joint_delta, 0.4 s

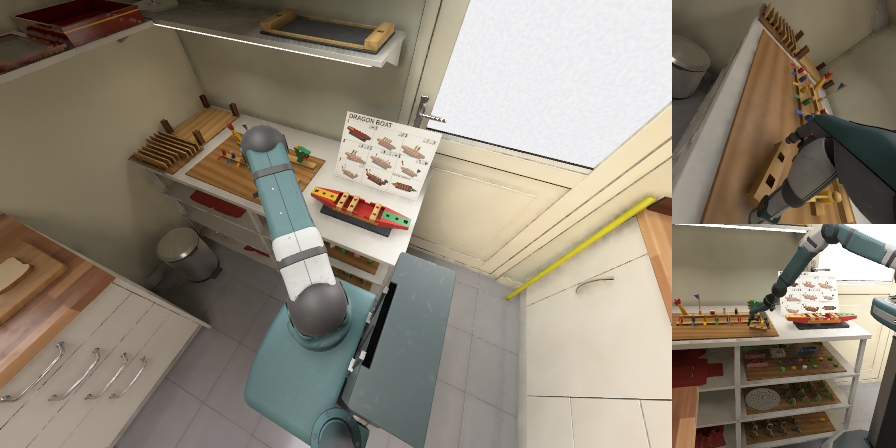R joints 43 61 84 -3 -16, 547 -446 862, -9 -14 -99, 86 -50 -1, 70, tips 15 -12 123, 16 103 125, 6 44 74. Torso joints 730. Base. Head -65 55. Camera -29 107 1671, 24 -52 -82, -91 -42 0

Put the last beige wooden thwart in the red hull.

R502520488490499501i500502499m500499500 B500500500
